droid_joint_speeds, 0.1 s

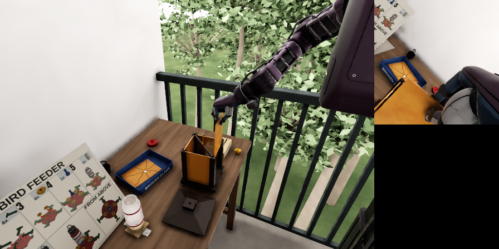R joints 51 63 -99 128 -4 -57 89, 396 -165 1052, 16 4 -99, 97 19 16, 0, tips 13 32 103, 19 41 105, 5 41 104, -9 36 47, -18 35 43. Torso joints 921. Base. Camera 131 436 1450, 47 -71 -53, -84 -54 -4

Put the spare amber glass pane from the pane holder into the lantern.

[-0.30, -0.19, 0.02, -0.41, -0.35, 0.18, 0.20, 1.00, 0.000, 0.000, 0.000, 0.000, 0.000, 0.000, 0.000, 0.000, 0.000, 0.000, 0.000, 0.000, 0.000, 0.000, 0.000, 0.001, 0.000, 0.000, 0.00]
